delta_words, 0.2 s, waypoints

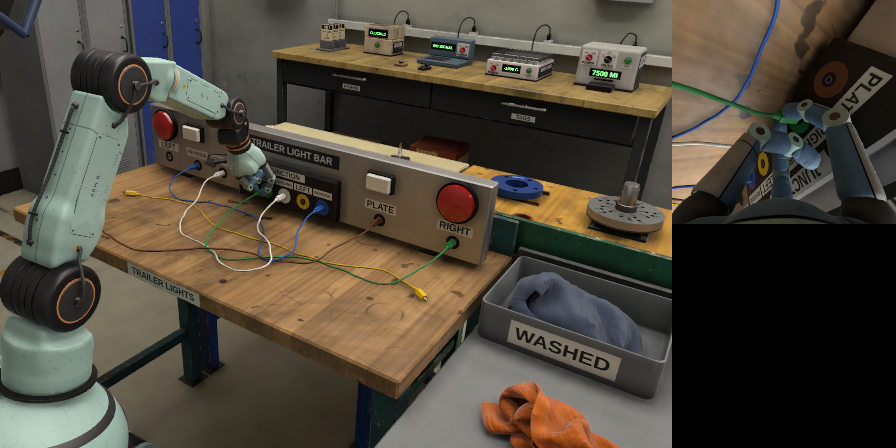R -176 570 1419, 25 90 37, 51 -44 74, 18, tips 0 28 99, 12 0 141, -11 0 141. Base. Camera 1485, 2 42 91, 100 -4 0

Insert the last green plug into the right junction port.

R right 1 away 2 tipaway 0 close 14t500500500i485501493m515502493 B500500500
